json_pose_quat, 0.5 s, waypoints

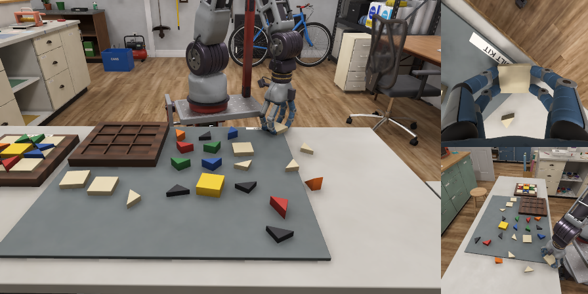R 626 155 27, 0 0 -100, -43 90 0, 52, tips 18 -33 147, 18 34 147, -18 34 146, -18 -34 147. Camera 1404 -242 443, -83 22 -50, 26 97 0
{"arm": {"position": [0.626, 0.155, 0.027], "rotation": [0.002, 0.221, -0.975, 0.000], "gripper": 0.052, "thumb": [0.018, -0.033, 0.147], "index": [0.018, 0.034, 0.147], "middle": [-0.018, 0.034, 0.146], "ring": [-0.018, -0.034, 0.147]}}

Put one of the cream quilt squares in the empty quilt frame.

{"arm": {"position": [0.638, 0.124, 0.050], "rotation": [0.002, 0.192, -0.981, -0.004], "gripper": 0.037, "thumb": [0.018, -0.025, 0.145], "index": [0.018, 0.021, 0.144], "middle": [-0.018, 0.021, 0.144], "ring": [-0.018, -0.021, 0.144]}}
